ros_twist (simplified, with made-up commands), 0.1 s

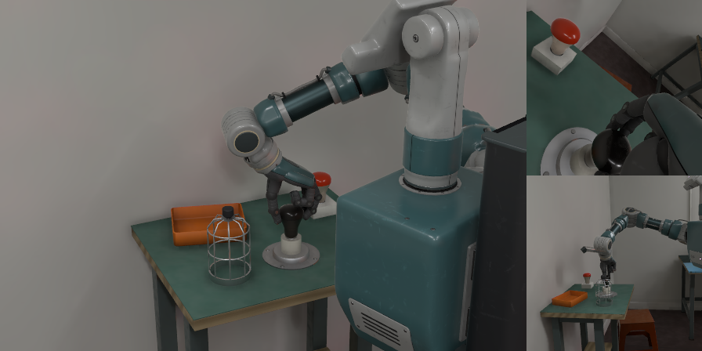R 512 -198 92, 0 0 -100, -29 -96 0, 40, tips 15 19 124, 24 75 125, 6 75 125, -10 40 64, -21 39 58. Camera -570 863 862, 67 -61 -41, -68 -73 -1

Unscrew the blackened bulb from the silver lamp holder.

twist: {linear: {x: -0.001, y: -0.006, z: 0.002}, angular: {x: 0.01, y: -0.03, z: 1.36}}
gripper: {position: 0.025}
thumb: {thumb_x: 0.000, thumb_y: 0.000, thumb_z: 0.000}
index: {index_x: 0.000, index_y: 0.000, index_z: 0.000}
middle: {middle_x: 0.000, middle_y: 0.000, middle_z: 0.000}
ring: {ring_x: 0.000, ring_y: 0.000, ring_z: -0.010}
little: {little_x: 0.000, little_y: 0.000, little_z: 0.000}
